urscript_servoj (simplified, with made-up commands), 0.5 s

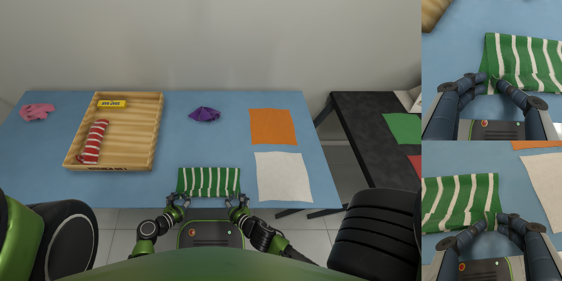R joints -52 -47 113 -31 -10 152, 278 -123 24, 75 -5 -67, -3 -100 4, 17, tips 0 -18 145, 12 16 146, -12 16 146. L joints 8 -48 112 72 -51 21, 282 145 24, 74 -4 -67, -2 -100 4, 17, tips 0 18 145, 12 -17 146, -12 -16 146. Torso joints 692. Base. Head 0 60. Camera 96 -1 881, 50 0 -87, 0 -100 0
right: servoj([-0.9027, -0.8194, 1.9664, -0.5486, -0.1665, 2.6589])
right: rq_move(221)
right: set_thumb([0.000, -0.018, 0.145])
right: set_index([0.012, 0.016, 0.146])
right: set_middle([-0.012, 0.016, 0.146])
left: servoj([0.1330, -0.8332, 1.9505, 1.2631, -0.8922, 0.3606])
left: rq_move(220)
left: set_thumb([0.000, 0.018, 0.145])
left: set_index([0.012, -0.017, 0.146])
left: set_middle([-0.012, -0.016, 0.146])
set_torso([0.692])
set_base([0.000, 0.000, 0.0000])
set_head([-0.0008, 1.0516])

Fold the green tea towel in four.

right: servoj([-0.8477, -0.8306, 1.9691, -0.2825, -0.1376, 2.3672])
right: rq_move(186)
right: set_thumb([0.000, -0.026, 0.145])
right: set_index([0.012, 0.025, 0.146])
right: set_middle([-0.012, 0.025, 0.147])
left: servoj([0.1596, -0.8325, 1.9486, 1.2578, -0.9158, 0.3502])
left: rq_move(178)
left: set_thumb([0.000, 0.028, 0.145])
left: set_index([0.012, -0.025, 0.146])
left: set_middle([-0.012, -0.031, 0.147])
set_base([0.000, 0.000, 0.0001])
set_head([-0.0020, 1.0513])
